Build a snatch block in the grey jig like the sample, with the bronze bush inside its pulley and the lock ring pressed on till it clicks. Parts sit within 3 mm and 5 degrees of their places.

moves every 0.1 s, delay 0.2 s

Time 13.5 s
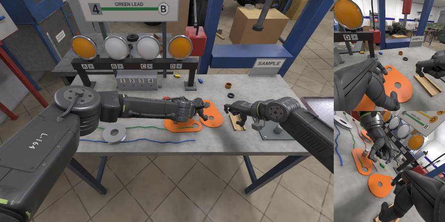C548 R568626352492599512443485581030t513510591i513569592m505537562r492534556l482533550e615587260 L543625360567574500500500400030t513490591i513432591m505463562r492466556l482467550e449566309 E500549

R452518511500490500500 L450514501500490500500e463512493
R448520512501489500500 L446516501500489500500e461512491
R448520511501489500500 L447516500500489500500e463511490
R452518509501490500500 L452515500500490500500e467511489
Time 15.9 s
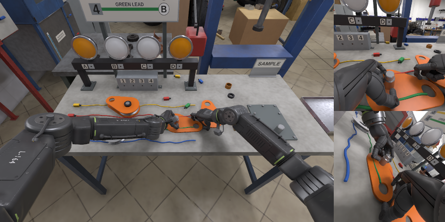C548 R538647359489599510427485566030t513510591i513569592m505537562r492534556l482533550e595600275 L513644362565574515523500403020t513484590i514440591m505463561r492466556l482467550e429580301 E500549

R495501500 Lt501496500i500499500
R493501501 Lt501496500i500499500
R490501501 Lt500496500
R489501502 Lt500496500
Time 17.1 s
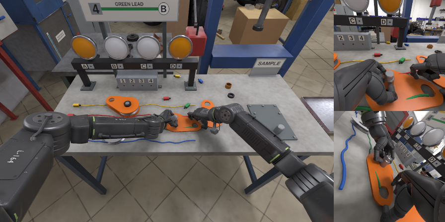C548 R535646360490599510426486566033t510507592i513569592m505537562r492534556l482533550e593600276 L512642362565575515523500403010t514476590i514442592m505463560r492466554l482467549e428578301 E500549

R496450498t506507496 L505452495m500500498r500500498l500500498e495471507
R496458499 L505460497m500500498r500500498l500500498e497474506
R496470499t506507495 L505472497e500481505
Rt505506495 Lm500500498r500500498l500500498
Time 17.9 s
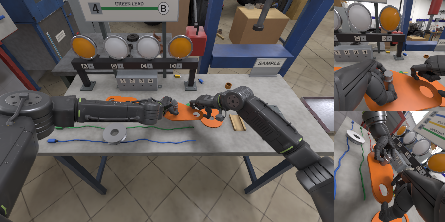C548 R535626360489599510426485566029t513512591i513569592m505537562r492534556l482533550e597595278 L512622362565574515523500403010t514475589i515443592m505460554r492467549l482467544e423565304 E500549

hold
Rt504502496 B504498493
B510495481
B517492467
Rt504501497 Lt502489496m501502499r500499499l500499499 B523489454
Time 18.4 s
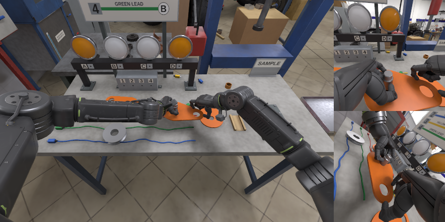C548 R536626360489599510426485566028t513512590i513569592m505537562r492534556l482533550e598595279 L512622362565574515523500403010t514475589i515443592m505460553r492466548l482466543e423565304 E500549

L508499499 B529486443
B534483434
Rt504501497 B537481427
B539479422
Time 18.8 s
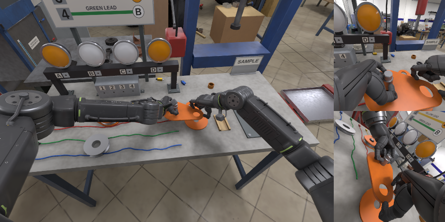C548 R536626360489599510426485566029t513511590i513569592m505537562r492534556l482533550e598595279 L512622362565574515523500403010t515475590i515443591m505461553r492465547l482465543e423565304 E500549

Rt503500497 B540478420
B540479421
B538480425
R495495498 B534482432
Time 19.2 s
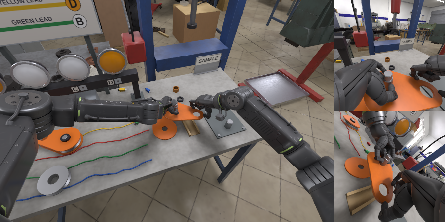C548 R535626360489599510426485566029t514511590i513569592m505537562r492534556l482533550e598595278 L512622362565574515523500403010t515475590i515444591m506461552r492465547l482465542e423565304 E500549

B530485440
B525488451
B519491463
Rt503501497 B512494477
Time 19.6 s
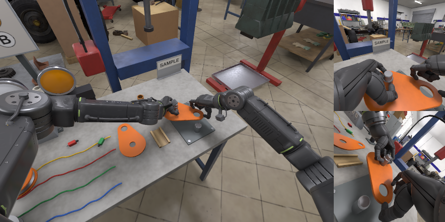C548 R535626359489599510426485566030t513510591i513569592m505537562r492534556l482533550e597595277 L512622361565574515523500403010t515475590i515444591m506461552r492465547l482465542e422565303 E500549

hold
hold
hold
hold
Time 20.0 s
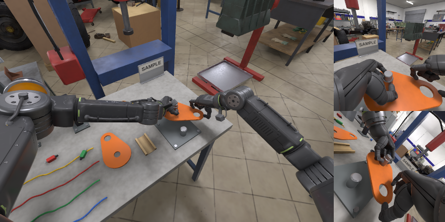C548 R535626359489599510426485566030t513510591i513569592m505537562r492534556l482533550e596595277 L511622361565574515523500403010t515475590i515444591m506461552r492465547l482465542e422565303 E500549

hold
R496498500500501500500 L505499498500501500500
R495497498500504500500 L504499498501504500500
R493497494500507500500t503501497 L502499497501507500500
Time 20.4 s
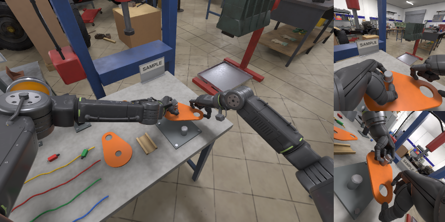C548 R535626360489599510426485566030t513510591i513569592m505537562r492534556l482533550e597595279 L512622362565574515523500403010t515475590i515444591m506461552r492465547l482465542e423565304 E500549

R491497490501512499500 L501499497501511500500
R490498488501515499500 L500500498501515500500
R488499487501518499500 L500501499501518499500
R487499486501520499500 L500502499502520499500
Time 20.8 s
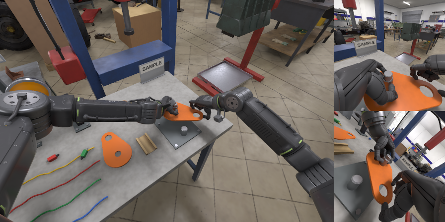C548 R535626359490599511430485570030t513510591i513569592m505537562r492534556l482533550e597596277 L511622362566574512517500401010t515475590i515444591m506461552r492465547l482465542e422564304 E500549

R486499486501521499500 L499501499502521499500
R485499486502521499500 L499501499502521499500
R484499487502521499500 L499501498502521499500
R484499487502521499500 L499501498502521499500
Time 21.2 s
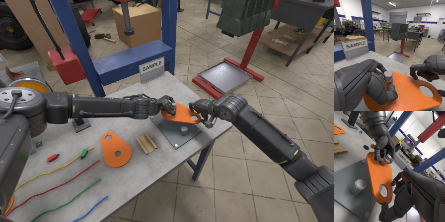C548 R532627355494599513445486583030t512510591i513569592m505537562r492534556l482533550e596600273 L510624362568573499497501400010t515475590i515444591m506461552r492465547l482465542e420562304 E500549

R483499488501521499500 L499501499502521499500
R482499489501521499500 L499501499502520499500
R482500490501521499500t504502497 L499501498502520500500
R483500491502519499500 L499502498502519500500
